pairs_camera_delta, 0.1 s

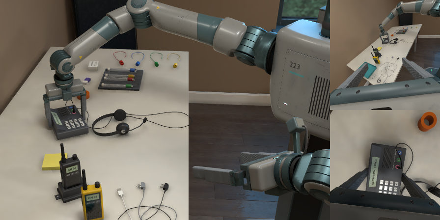R -379 38 1683, -8 79 60, 90 -20 38, 120. L 125 118 935, -57 3 82, 81 -15 57, 128. Camera 906, 2 -87 -50

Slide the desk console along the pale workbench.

R: position x=+3 y=+14 z=-26 rotation rx=+0.1 ry=-7.7 rz=-4.5 grip=-20 | L: position x=+0 y=+0 z=+0 rotation rx=+0.0 ry=+0.0 rz=+0.1
